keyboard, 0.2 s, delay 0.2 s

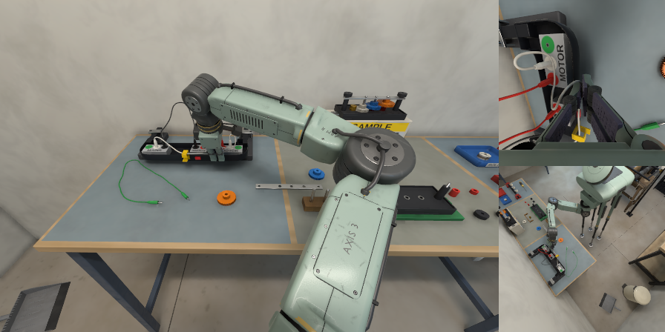R -104 382 547, 0 93 36, -1 36 -93, 1. Base. Head 0 38. Camera 442, 0 61 79, 100 0 0

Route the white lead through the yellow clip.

> a15 r30 s2 x1
